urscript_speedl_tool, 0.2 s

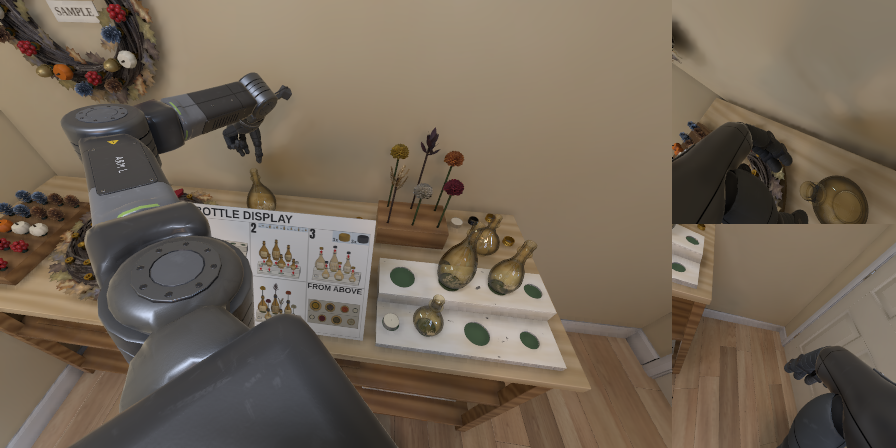R 514 395 -241, 0 100 0, 66 0 75, 96, tips 15 -12 123, 21 106 124, 4 106 125, -13 107 122, -28 104 102. L -246 438 709, 1 100 0, 77 -1 -63, 48, tips 15 -16 125, 23 -78 126, 7 -79 125, -10 -40 66, -21 -39 60. Base. Head 53 46. Camera 1480, 0 72 70, 100 0 0

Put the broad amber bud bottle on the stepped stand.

speedl(in_tool([0.000, 0.000, 0.000, 0.00, 0.00, 0.00]), a=5) # right
rq_move(0) # right
set_thumb([0.000, 0.000, 0.000]) # right
set_index([0.000, 0.000, 0.000]) # right
set_middle([0.000, 0.000, 0.000]) # right
set_ring([0.000, 0.000, 0.000]) # right
set_little([0.000, 0.000, 0.000]) # right
speedl(in_tool([-0.004, -0.022, 0.035, 0.01, -0.03, -0.07]), a=5) # left
rq_move(128) # left
set_thumb([0.000, 0.000, 0.000]) # left
set_index([0.000, 0.000, 0.000]) # left
set_middle([0.000, 0.000, 0.000]) # left
set_ring([0.000, 0.000, 0.000]) # left
set_little([0.000, 0.000, 0.000]) # left
set_base([0.000, 0.000, 0.00])
set_head([0.00, 0.00])
